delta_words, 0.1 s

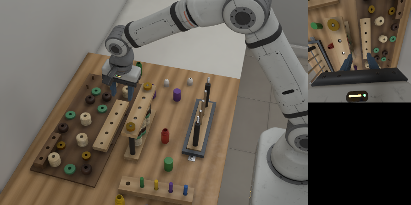R -110 894 892, -5 100 6, -95 -6 30, 45. Base. Camera 1082, -1 72 69, 100 1 0

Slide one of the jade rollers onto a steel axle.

R left 49 down 18 away 16 tipaway 7 ccw 5 tipright 2
